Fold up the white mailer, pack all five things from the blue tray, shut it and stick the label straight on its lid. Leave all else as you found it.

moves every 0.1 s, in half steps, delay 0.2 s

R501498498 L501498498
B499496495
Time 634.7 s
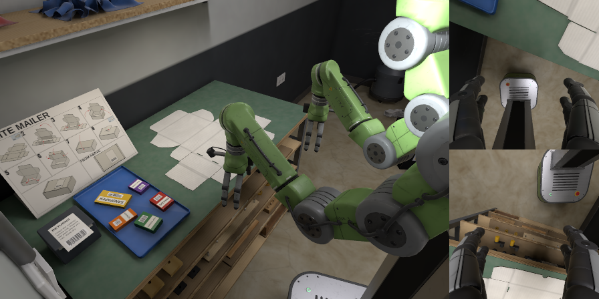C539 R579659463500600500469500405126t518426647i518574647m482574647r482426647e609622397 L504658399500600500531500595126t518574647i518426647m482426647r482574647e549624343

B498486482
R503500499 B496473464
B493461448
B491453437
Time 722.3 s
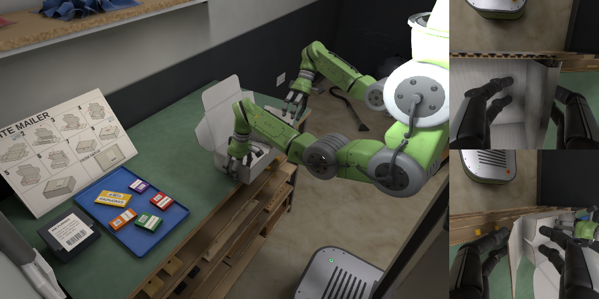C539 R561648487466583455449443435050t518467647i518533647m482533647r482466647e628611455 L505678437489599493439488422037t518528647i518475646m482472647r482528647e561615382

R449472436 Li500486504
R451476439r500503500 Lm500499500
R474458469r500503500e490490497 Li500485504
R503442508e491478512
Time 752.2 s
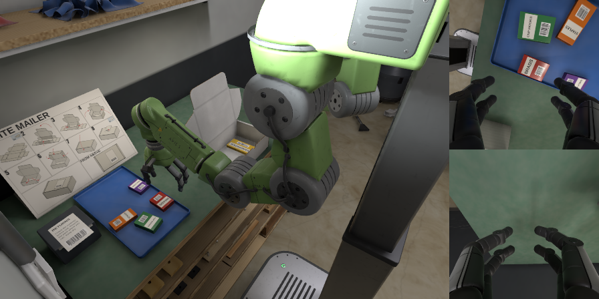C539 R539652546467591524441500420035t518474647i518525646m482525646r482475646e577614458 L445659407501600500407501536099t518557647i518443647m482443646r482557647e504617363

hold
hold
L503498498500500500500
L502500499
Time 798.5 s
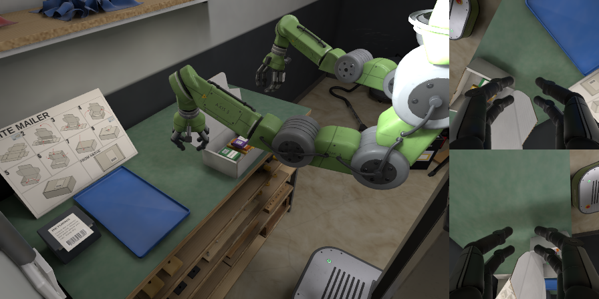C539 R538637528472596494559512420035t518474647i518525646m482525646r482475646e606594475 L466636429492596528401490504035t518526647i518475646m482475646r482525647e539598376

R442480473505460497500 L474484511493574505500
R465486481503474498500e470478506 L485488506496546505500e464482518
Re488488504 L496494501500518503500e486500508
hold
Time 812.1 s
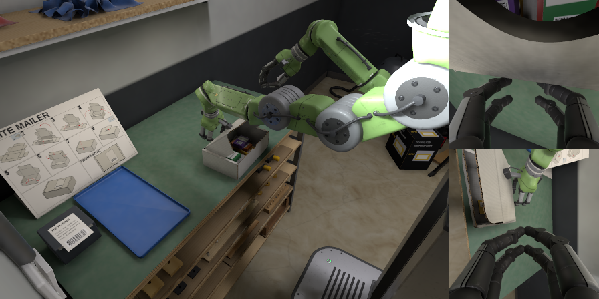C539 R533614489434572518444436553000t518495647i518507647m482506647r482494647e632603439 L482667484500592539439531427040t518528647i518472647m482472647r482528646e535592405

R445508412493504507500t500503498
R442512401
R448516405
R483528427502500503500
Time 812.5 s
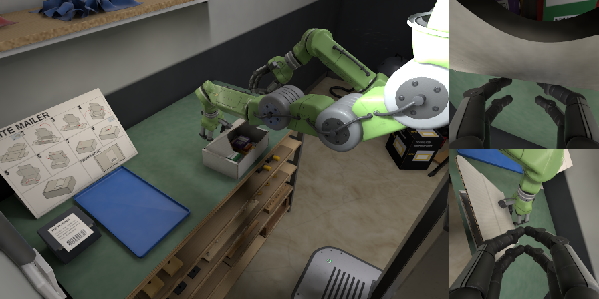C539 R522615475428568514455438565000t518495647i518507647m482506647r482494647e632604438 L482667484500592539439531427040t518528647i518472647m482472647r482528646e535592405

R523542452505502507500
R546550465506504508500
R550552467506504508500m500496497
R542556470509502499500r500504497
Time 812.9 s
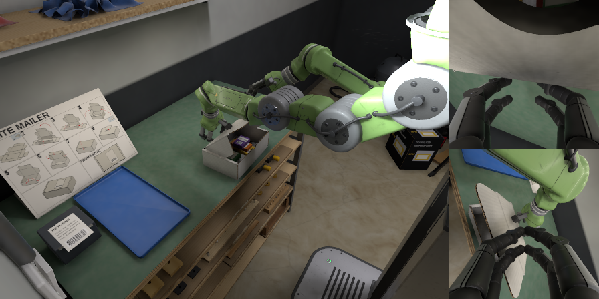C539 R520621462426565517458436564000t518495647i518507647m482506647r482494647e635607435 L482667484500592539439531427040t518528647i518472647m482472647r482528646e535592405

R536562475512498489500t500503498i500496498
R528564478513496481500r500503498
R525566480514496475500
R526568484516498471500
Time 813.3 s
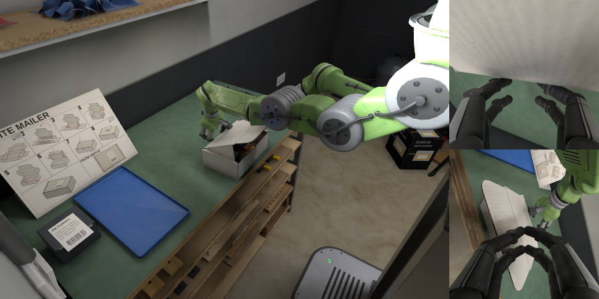C539 R528633456428566521456433560000t518495646i518507647m482507646r482494646e647610432 L483667484499592539439531427040t518528647i518472647m482472647r482528646e535592404

R525568490516498474500
R523568494516498474500m500496498 L503498498
R519570496514498475500
R516572498516500484500t500502498
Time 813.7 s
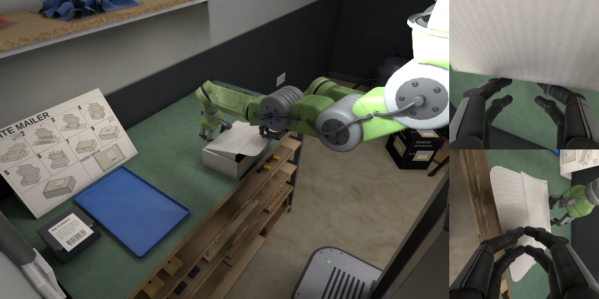C539 R533648454441576528443436552000t518494646i518507646m482507646r482494646e647611433 L482667484499592539439531427040t518528647i518472647m482472647r482528646e535592404

R513574501518500497500t500502499r500502499
R502574503520500515500
R493574507522500528500t500505498i500493497m500493497r500506497
R482574515523500533500t500508496i500484492m500485493r500513493
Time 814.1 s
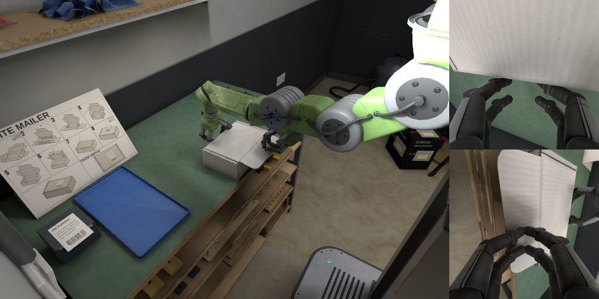C539 R535662454447576537438435544000t518496645i518508646m482507646r482494646e646614433 L482667484499592539439531427040t518528647i518472647m482472647r482528646e535592404

R475560520521498529500t500512494i500479489m500480490r500518490
R492510506513498518500i500480491r500518491
R516468488t500513494 L503506498499500498500
R523434481r500518491
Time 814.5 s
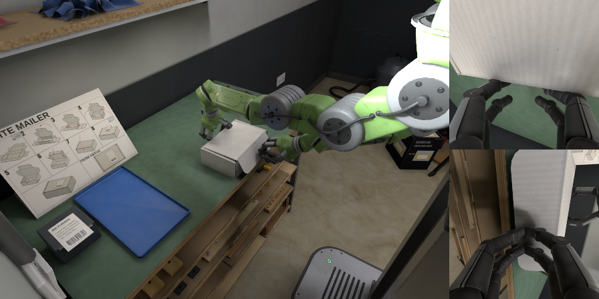C539 R532672456432557547454418532000t518496645i518507645m482505645r482495645e649621434 L482665484499592540439531427040t518528647i518472647m482472647r482528646e535592405

R525416477501502502500r500519491
R527414476502502503500i500480490m500481491
R527412476503500505500
R524412478t500514494
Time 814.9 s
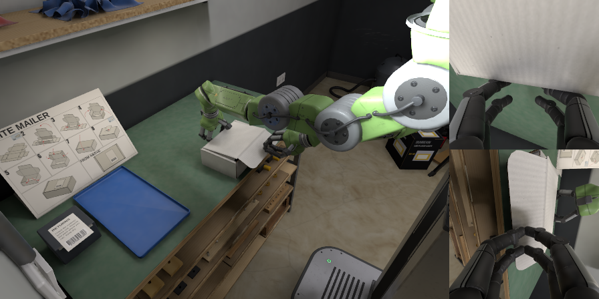C539 R537660453432556548454417532000t518496646i518507646m482505645r482495645e655619436 L482667484500592539439531427040t518528647i518472647m482472647r482528646e535592405

R519418479502500503500r500519490
R512446486
Rt500507496i500489495m500490495r500510495
Rt500502498i500495498m500496498r500503498
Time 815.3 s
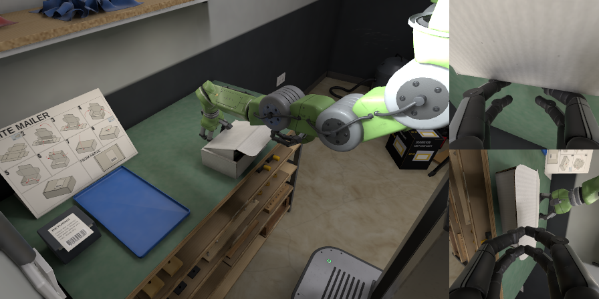C539 R542644449430553548456415530000t518497646i518507646m482505646r482495646e659614438 L483667484500592539439531427040t518528647i518472647m482472647r482528646e535592405

R500498497t500501498m500497498 Li500501500
R500502497i500496498e497490500 Le497484502
R498526501501502502500
R493550505502502503500r500504499
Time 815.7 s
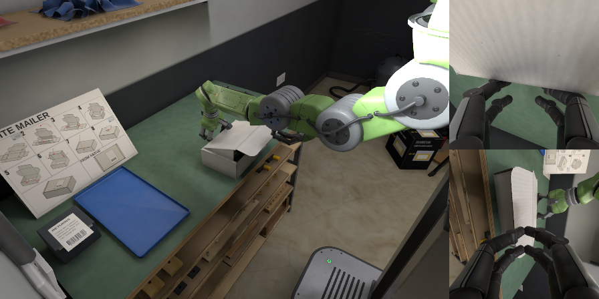C539 R542643448431553549456415530000t518495646i518507646m482506646r482494646e660614439 L482667484500592539439531427040t518528647i518472647m482472647r482528646e535592404

R487550509
R480528514
R476510515504498509500
R477502516510498515500 Li500499500
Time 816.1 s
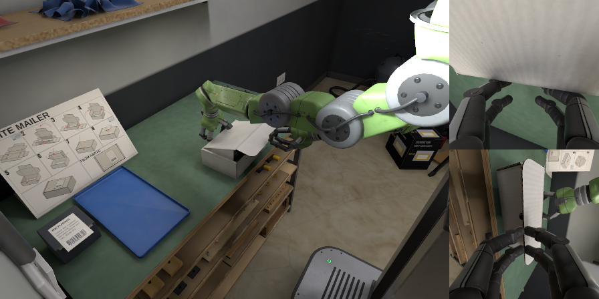C539 R539651450430552550458414530000t518494646i518507646m482506646r482494646e658615438 L483667484500592539439531427040t518528647i518472647m482472647r482528646e534590405

R477496516513500518500t500506498i500494498m500494498r500506497
R475496517512500516500t500507498r500507497
R474498518i500493498m500493498
R474498518
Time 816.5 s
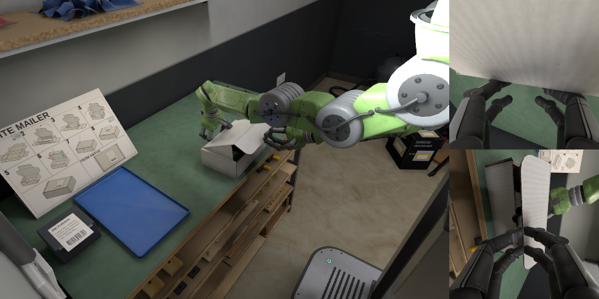C539 R535651454426541552466409524000t518495646i518506646m482505645r482494646e657618437 L482667484500592539439531427040t518528647i518472647m482472647r482528646e534590405

R474498518499502498500i500492497r500508497 L502500496
R474500518498502497500m500492496
R474502518495500493500t500508497i500490496m500490496r500510496
R475504517494500492500t500509496i500488495m500488495r500512494
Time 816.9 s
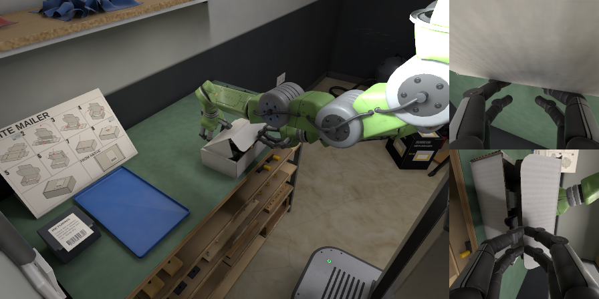C539 R529651457425540553468408523000t518495646i518506646m482506646r482494646e653619435 L482667484500592539439531427040t518528647i518472647m482472647r482528646e534590405

R485502510t500510496i500487495m500487495r500514494
Rt500511495i500486494m500486494r500515493 Li500500499
R510494493502500503500t500512494i500485492m500485492r500516492 Lt500500499
R518490487505500507500t500513494i500483492m500484492r500517492
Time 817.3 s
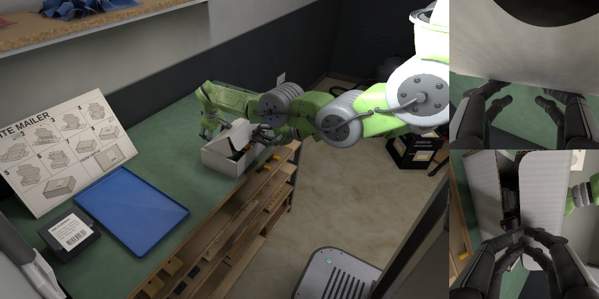C539 R525652460426544552464410525000t518495647i518506646m482505646r482494647e648619434 L482667484500592539439531427040t518528647i518472647m482472647r482528646e534590405

R515492490t500514493i500482491m500483491r500519490
Ri500481490m500482490r500520490
Rt501514493i500480489m500481490r500520489 Li500500501
R500500497 Lt501501501
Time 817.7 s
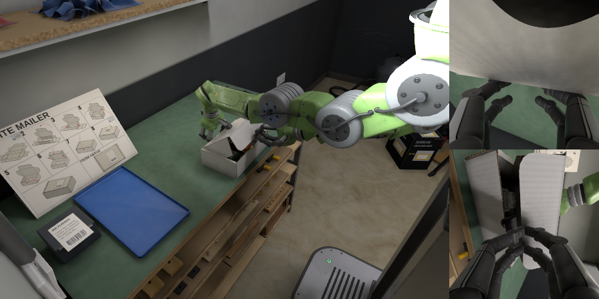C539 R528651459425541552467409523000t518496646i518506646m482505646r482494647e651619434 L482667484500592539439531427039t518528646i518472646m482472647r482528646e534590405

hold
Rt500514493 L502492496
L498456497499500498500e502498496
Rt500511494i500484492m500485492r500516492 L499418498499498496500t499500500e499488498
Rt500514493i500480490m500481490r500520490 L529404499496500488500
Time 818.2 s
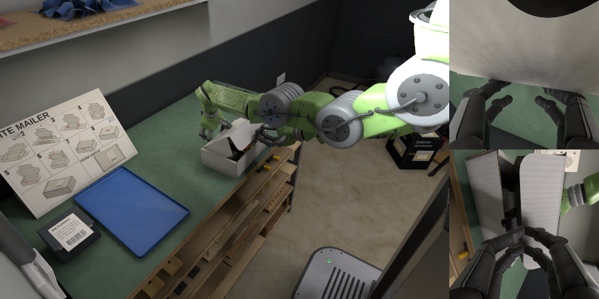C539 R528651458425541552467409523000t518496646i518506646m482505646r482494646e651619435 L482666484500592539439531427041t519529647i518472647m482472647r482528646e534590405

L567416494491500480500
Rr500520489 L590434478490502483500
R500500503 L588446465495502489500
R490504507495500493500 L563472468
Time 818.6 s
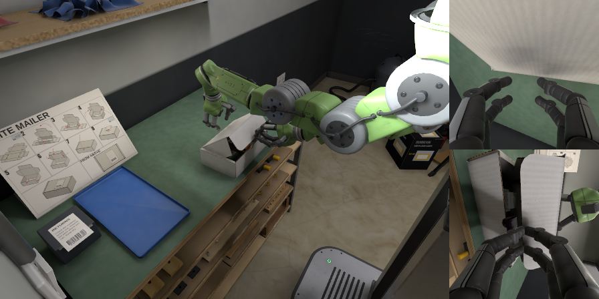C539 R528651458425541552467409523000t518496646i518506646m482505646r482494647e651619435 L490648483508593535443533425040t518529647i518472647m482472647r482528646e537587404

R481510511491500487500 L532496483
R473512514488500484500 L513508494
R473510514490500485500t500515493 L508512497498500497500t501500500
R479508512491500487500m500482491r500520490 L509514496
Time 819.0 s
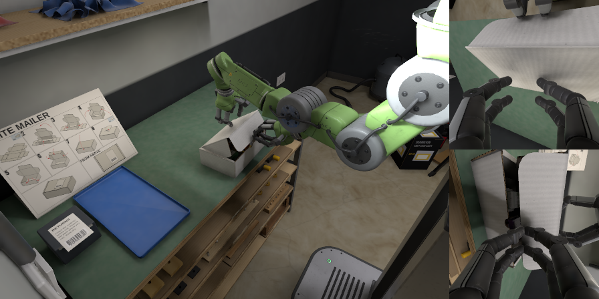C539 R526653460428547550461412527000t518496647i518506646m482504646r482494647e648619434 L501643478510593534443534425040t517528646i518472647m482472647r482528646e545590398

R489510508491500487500t500514492m500482490 L511512495
R495506503492500489500t500513493i500483491m500483491r500519490 L513514494
R500504497494500492500i500483491 L513514494
R505504494495500493500t500515492i500481490m500481490r500520489 L513516494t501501501
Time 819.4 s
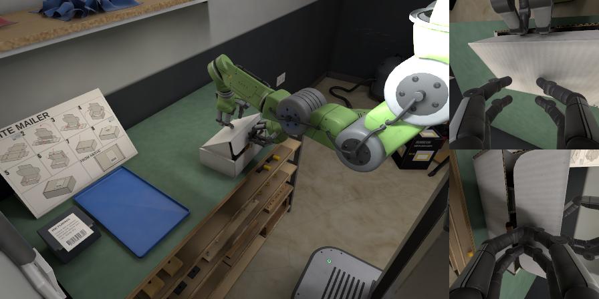C539 R522656462433557547453418533000t518495647i518505646m482504646r482494647e642617433 L502645477511594534443534425039t518527646i518472647m482472647r482528646e545591398

R509504491 L511516492
R511504492499500498500 L510516493t501502501
R516504488t500508496i500491496m500490495r500511495 L510518493
R536498475t500503498i500497498m500497498r500504498 L509516496t501502500
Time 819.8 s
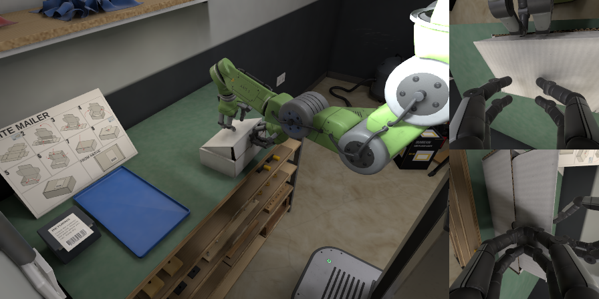C539 R524657461435561545449421535000t518495647i518505646m482504646r482494647e641617433 L503648476511594533443534425039t518527647i518472647m482472647r482528646e547593396

R557484460 L510516493t501502500
R557462460m500497498 L513516491t501502500
R546448468t500503498i500496498 L518522487
R526460482 L520522486
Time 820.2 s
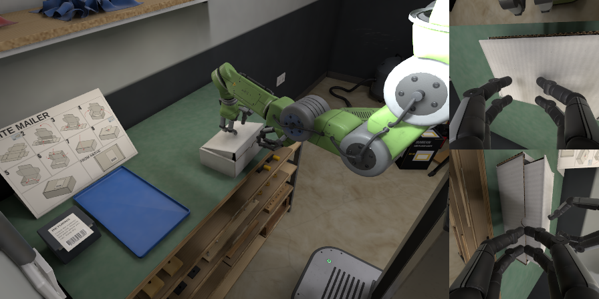C539 R532656455435562545449421535000t518495646i518507646m482506646r482493647e648616434 L505651475511594533443534425039t519527646i518472647m482472647r482528646e548595395

Rr500504498 L518522487t500502500
L516520488
L516518488
L513514491t499502501
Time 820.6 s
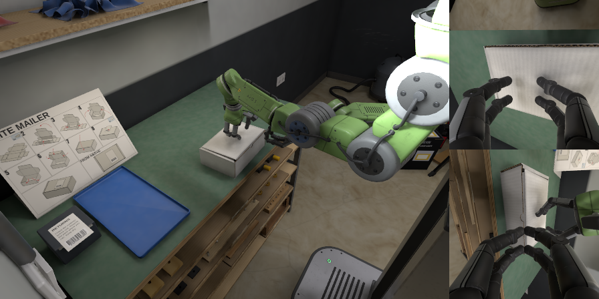C539 R536649452435561545449421535000t518494646i518507646m482506646r482493646e653613435 L508656473511594533443534425040t519528646i518472647m482472647r482528646e550598393

hold
Rt500503499i500497499 Lt499503501
Lt500503501
hold
